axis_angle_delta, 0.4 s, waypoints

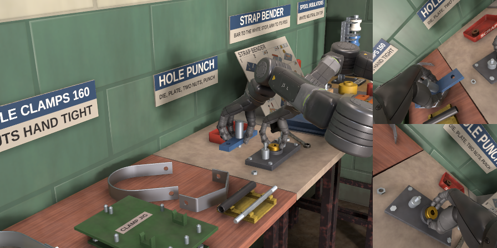R 534 -52 46, 0 0 -100, 97 -25 0, 33, tips 15 23 124, 24 71 126, 6 71 125, -10 43 56, -22 42 51. L 580 196 152, 0 0 -100, -97 25 0, 25, tips 15 -28 124, 20 -68 125, 4 -68 125, -12 -67 121, -28 -66 109. Base. Camera 247 1334 606, 37 -87 -33, -92 -38 -4

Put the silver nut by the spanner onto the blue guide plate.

right position: 0.0 -0.2 3.7; gripper: 4.6; thumb: 0.0 -0.7 0.0; index: 0.0 0.7 0.0; middle: 0.0 0.7 0.0; ring: 0.0 -0.1 0.3; little: 0.0 -0.1 0.3
left position: -0.6 -3.4 -0.2; rotation: 0.26 -0.78 -0.56 0.1; gripper: 1.0; thumb: 0.0 -2.7 -1.0; index: 0.0 1.7 -0.5; middle: 0.1 0.7 -0.2; ring: 0.1 0.5 -0.2; little: 0.0 0.0 0.0
base: 0.0 0.0 0.0
